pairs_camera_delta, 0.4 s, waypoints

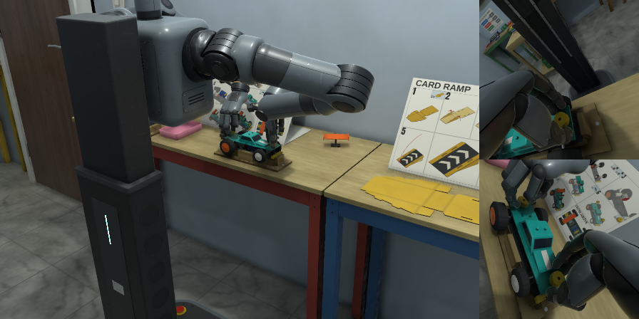R 106 -61 1564, 4 90 42, -2 -42 91, 31, tips 16 23 123, 26 69 125, 6 70 125, -13 41 62. L -33 -101 1665, 3 91 40, 40 -38 83, 31, tips 17 -23 123, 26 -70 124, 6 -70 124, -13 -41 62. Base. Camera 673, -4 -91 -41

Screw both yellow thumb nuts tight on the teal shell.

R: position x=+3 y=+0 z=-1 rotation rx=-1.0 ry=-29.9 rz=-12.7 grip=+1 thumb thumb_x=+0 thumb_y=+0 thumb_z=+0 index index_x=+0 index_y=+0 index_z=+0 middle middle_x=+0 middle_y=+0 middle_z=+0 ring ring_x=+0 ring_y=-1 ring_z=+4 | L: position x=-1 y=+1 z=-1 rotation rx=-1.8 ry=-30.0 rz=-14.3 grip=-1 thumb thumb_x=+0 thumb_y=+0 thumb_z=+0 index index_x=+0 index_y=+0 index_z=+0 middle middle_x=+0 middle_y=+0 middle_z=+0 ring ring_x=+0 ring_y=+1 ring_z=+4 | base forward=+0 left=+0 turn_left=+0.1
